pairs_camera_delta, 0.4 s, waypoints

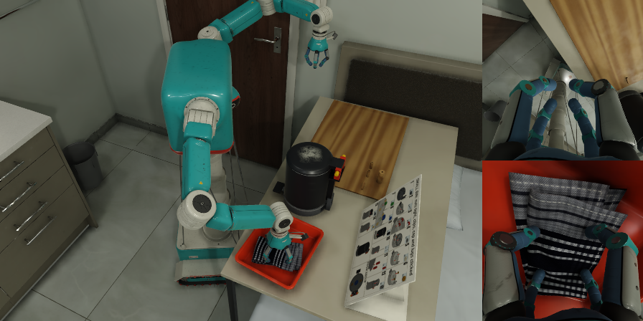R 135 333 1404, 4 72 69, -78 45 -42, 80, tips 0 -47 123, 46 0 123, 0 47 123, -47 0 123. L 331 -430 1718, 3 72 69, 96 16 -21, 28, tips 0 21 123, 20 0 123, 0 -20 123, -20 0 123. Base. Camera 1239, -3 -72 -70

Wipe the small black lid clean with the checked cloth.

R: position x=-1 y=+4 z=+4 rotation rx=+0.4 ry=+0.1 rz=+0.0 grip=-10 thumb thumb_x=+0 thumb_y=+5 thumb_z=+0 index index_x=-5 index_y=+0 index_z=+0 middle middle_x=+0 middle_y=-5 middle_z=+1 ring ring_x=+5 ring_y=+0 ring_z=+1 | L: position x=+1 y=+1 z=-1 rotation rx=+0.1 ry=+0.0 rz=+0.0 grip=-1 index index_x=+0 index_y=+0 index_z=+0 middle middle_x=+0 middle_y=+0 middle_z=+0 ring ring_x=-1 ring_y=+0 ring_z=+0 | base forward=+0 left=+0 turn_left=+0.0
